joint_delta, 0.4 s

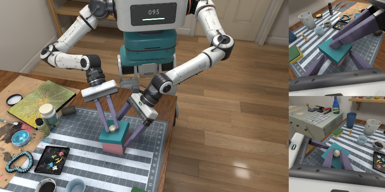R joints 34 53 -35 122 -142 65 47, 569 -219 121, 75 22 -62, 14 -97 -18, 27. L joints 80 4 -94 71 -98 37 1, 561 -190 63, 28 -65 -70, -92 -39 0, 104. Torso joints 268. Base. Camera 1038 -154 767, -69 8 -72, 13 99 -1

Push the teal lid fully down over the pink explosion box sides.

R504497498499499504499473 L500500500500501499499499 B500500500
